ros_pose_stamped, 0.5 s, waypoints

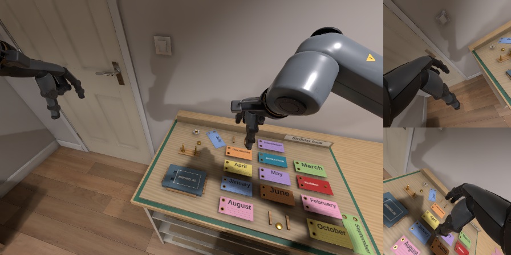R 463 -138 307, 0 0 -100, 100 0 0, 82, tips 17 -3 124, 28 95 125, 6 96 125, -13 40 67. L 488 352 375, 0 0 -100, -100 5 0, 53, tips 17 3 124, 27 -89 125, 6 -44 75, -13 -40 67. Base. Camera 132 3 623, 73 2 -68, 3 -100 0
right_pose: {position: {x: 0.4626, y: -0.1382, z: 0.3069}, orientation: {x: 0.709, y: 0.706, z: -0.001, w: 0.000}}
right_gripper: {position: 0.0823}
right_thumb: {thumb_x: 0.0170, thumb_y: -0.0033, thumb_z: 0.1239}
right_index: {index_x: 0.0280, index_y: 0.0948, index_z: 0.1248}
right_middle: {middle_x: 0.0056, middle_y: 0.0963, middle_z: 0.1246}
right_ring: {ring_x: -0.0131, ring_y: 0.0400, ring_z: 0.0672}
left_pose: {position: {x: 0.4884, y: 0.3517, z: 0.3754}, orientation: {x: 0.688, y: -0.726, z: -0.001, w: 0.001}}
left_gripper: {position: 0.0531}
left_thumb: {thumb_x: 0.0168, thumb_y: 0.0029, thumb_z: 0.1245}
left_index: {index_x: 0.0274, index_y: -0.0893, index_z: 0.1249}
left_middle: {middle_x: 0.0056, middle_y: -0.0441, middle_z: 0.0748}
left_ring: {ring_x: -0.0131, ring_y: -0.0399, ring_z: 0.0671}
base: {forward: 0.0000, left: 0.0000, turn_left: 0.000}

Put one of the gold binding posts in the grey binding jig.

right_pose: {position: {x: 0.4989, y: -0.2029, z: 0.2419}, orientation: {x: 0.733, y: 0.680, z: -0.002, w: -0.001}}
right_gripper: {position: 0.0601}
right_thumb: {thumb_x: 0.0171, thumb_y: 0.0136, thumb_z: 0.1238}
right_index: {index_x: 0.0274, index_y: 0.0827, index_z: 0.1248}
right_middle: {middle_x: 0.0056, middle_y: 0.0845, middle_z: 0.1246}
right_ring: {ring_x: -0.0131, ring_y: 0.0399, ring_z: 0.0652}
left_pose: {position: {x: 0.5223, y: 0.2756, z: 0.3152}, orientation: {x: 0.571, y: -0.821, z: 0.001, w: 0.000}}
left_gripper: {position: 0.0261}
left_thumb: {thumb_x: 0.0170, thumb_y: -0.0163, thumb_z: 0.1233}
left_index: {index_x: 0.0255, index_y: -0.0674, index_z: 0.1250}
left_middle: {middle_x: 0.0056, middle_y: -0.0443, middle_z: 0.0752}
left_ring: {ring_x: -0.0130, ring_y: -0.0399, ring_z: 0.0670}
